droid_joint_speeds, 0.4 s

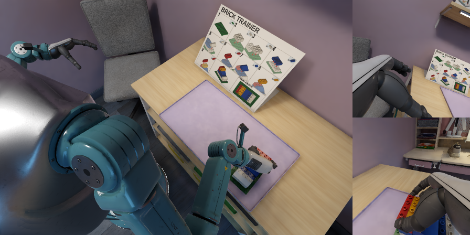R joints -29 34 16 118 -16 -75 137, 305 -566 88, 61 -24 -75, -36 -93 1, 38, tips 17 9 124, 16 81 125, 7 45 62. L joints -14 33 17 119 95 -53 13, 386 232 220, 5 -91 -41, -100 -2 -8, 96, tips 15 12 123, 21 -106 124, 4 -106 125. Torso joints 358. Base. Camera 22 -382 748, 41 24 -88, 41 -91 -5

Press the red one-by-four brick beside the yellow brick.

[-0.01, 0.00, 0.01, 0.01, 0.00, -0.01, -0.01, 0.57, -0.003, -0.088, 0.017, -0.007, 0.087, 0.022, 0.000, 0.000, 0.000, 0.00, 0.00, 0.00, 0.00, 0.00, 0.00, -0.01, 0.00, 0.000, 0.000, 0.000, 0.000, 0.000, 0.000, 0.000, 0.000, 0.000, 0.001, 0.000, 0.000, 0.000]
